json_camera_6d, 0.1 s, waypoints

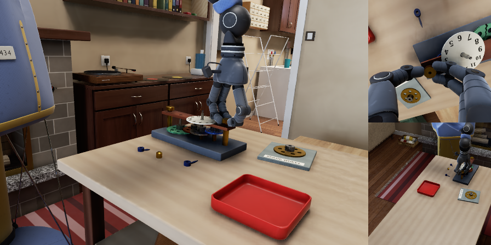R 116 4 756, -4 97 25, -41 -25 88, 15, tips 0 -22 158, 15 15 160, -15 16 159. Camera 278, 4 -97 -26
{"arm": {"position": [0.116, 0.004, 0.756], "rotation": [-0.913, 0.070, -0.402, -0.406, -0.248, 0.880], "gripper": 0.015, "thumb": [0.000, -0.022, 0.158], "index": [0.015, 0.015, 0.160], "middle": [-0.015, 0.016, 0.159]}}

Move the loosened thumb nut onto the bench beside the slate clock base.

{"arm": {"position": [0.121, 0.003, 0.759], "rotation": [-0.499, 0.202, -0.843, -0.866, -0.156, 0.475], "gripper": 0.000, "thumb": [0.000, -0.017, 0.156], "index": [0.015, 0.009, 0.158], "middle": [-0.015, 0.014, 0.158]}}
